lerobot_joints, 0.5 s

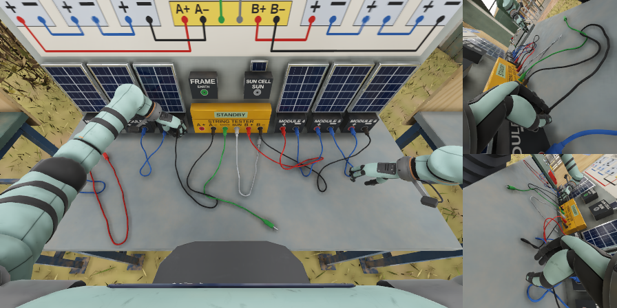R joints 25 95 -62 104 143 -32 -80, 348 -412 89, 13 -6 -99, 42 91 0, 26, tips 12 20 104, 18 58 105, 3 58 105. L joints 47 33 -30 57 110 -89 -55, 548 204 80, 12 0 -99, 0 100 0, 8, tips 13 -27 105, 18 -46 106, 3 -50 106. Torso joints 390. Base. Head 0 54. Camera 73 -2 631, 57 0 -82, 0 -100 0
{"right_j1.pos": 25.5, "right_j2.pos": 94.8, "right_j3.pos": -61.8, "right_j4.pos": 104.3, "right_j5.pos": 143.3, "right_j6.pos": -32.3, "right_j7.pos": -80.0, "right_grip.pos": 32, "right_thumb_x.pos": 12.5, "right_thumb_y.pos": 19.8, "right_thumb_z.pos": 104.4, "right_index_x.pos": 17.6, "right_index_y.pos": 58.4, "right_index_z.pos": 104.9, "right_middle_x.pos": 3.0, "right_middle_y.pos": 58.4, "right_middle_z.pos": 105.3, "left_j1.pos": 46.5, "left_j2.pos": 33.2, "left_j3.pos": -30.3, "left_j4.pos": 57.2, "left_j5.pos": 109.5, "left_j6.pos": -89.0, "left_j7.pos": -55.3, "left_grip.pos": 10, "left_thumb_x.pos": 12.5, "left_thumb_y.pos": -26.8, "left_thumb_z.pos": 104.8, "left_index_x.pos": 18.0, "left_index_y.pos": -46.2, "left_index_z.pos": 105.9, "left_middle_x.pos": 3.5, "left_middle_y.pos": -49.6, "left_middle_z.pos": 106.3, "t1.pos": 389.9, "forward.pos": 0.0, "left.pos": 0.0, "turn_left.pos": 0.0, "pan.pos": -0.1, "tilt.pos": 54.1}

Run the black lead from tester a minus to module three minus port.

{"right_j1.pos": 26.0, "right_j2.pos": 94.4, "right_j3.pos": -62.0, "right_j4.pos": 103.9, "right_j5.pos": 142.9, "right_j6.pos": -32.6, "right_j7.pos": -79.3, "right_grip.pos": 32, "right_thumb_x.pos": 12.7, "right_thumb_y.pos": 19.9, "right_thumb_z.pos": 104.1, "right_index_x.pos": 17.6, "right_index_y.pos": 58.5, "right_index_z.pos": 104.8, "right_middle_x.pos": 3.0, "right_middle_y.pos": 58.4, "right_middle_z.pos": 105.4, "left_j1.pos": 48.6, "left_j2.pos": 31.8, "left_j3.pos": -30.0, "left_j4.pos": 52.1, "left_j5.pos": 109.8, "left_j6.pos": -89.4, "left_j7.pos": -57.8, "left_grip.pos": 0, "left_thumb_x.pos": 17.1, "left_thumb_y.pos": -60.6, "left_thumb_z.pos": 87.4, "left_index_x.pos": 16.4, "left_index_y.pos": -25.5, "left_index_z.pos": 94.1, "left_middle_x.pos": 4.5, "left_middle_y.pos": -34.6, "left_middle_z.pos": 99.2, "t1.pos": 389.9, "forward.pos": -0.1, "left.pos": 0.0, "turn_left.pos": 0.0, "pan.pos": -0.1, "tilt.pos": 54.1}
